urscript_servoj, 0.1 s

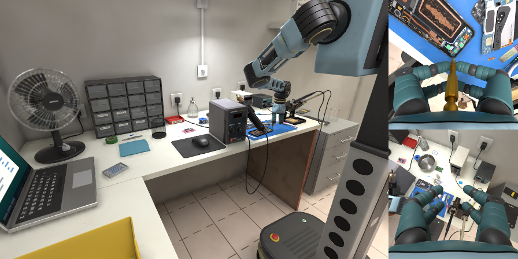R joints 74 80 -59 134 79 -68 121, 470 -222 1169, 58 27 -77, 42 -91 0, 35, tips 19 -26 131, 19 26 131, -19 26 131, -19 -26 131. L joints 52 4 -94 74 -126 75 31, 378 -51 788, 0 0 -100, 70 -72 0, 4, tips 19 10 109, 19 -11 109, -19 -6 107, -19 6 107. Torso joints 785. Base. Camera -353 844 1214, 82 -41 -39, -46 -89 -2
servoj([1.2842, 1.3973, -1.0255, 2.3331, 1.3787, -1.1836, 2.1052]) # right
rq_move(176) # right
set_thumb([0.019, -0.026, 0.131]) # right
set_index([0.019, 0.026, 0.131]) # right
set_middle([-0.019, 0.026, 0.131]) # right
set_ring([-0.019, -0.026, 0.131]) # right
servoj([0.9072, 0.0688, -1.6335, 1.2943, -2.1962, 1.3088, 0.5341]) # left
rq_move(245) # left
set_thumb([0.019, 0.010, 0.109]) # left
set_index([0.019, -0.011, 0.109]) # left
set_middle([-0.019, -0.006, 0.107]) # left
set_ring([-0.019, 0.006, 0.107]) # left
set_torso([0.785])
set_base([0.000, 0.000, 0.0000])

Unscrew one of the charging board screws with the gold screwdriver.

servoj([1.2839, 1.3969, -1.0257, 2.3324, 1.3782, -1.1822, 2.1049]) # right
rq_move(177) # right
set_thumb([0.019, -0.025, 0.131]) # right
set_ring([-0.019, -0.027, 0.131]) # right
servoj([0.8288, 0.0328, -1.5161, 1.2222, -2.2864, 1.3527, 1.1150]) # left
rq_move(255) # left
set_thumb([0.019, 0.005, 0.105]) # left
set_index([0.019, -0.004, 0.104]) # left
set_middle([-0.019, -0.001, 0.104]) # left
set_ring([-0.019, 0.002, 0.104]) # left
set_base([0.000, 0.000, -0.0001])
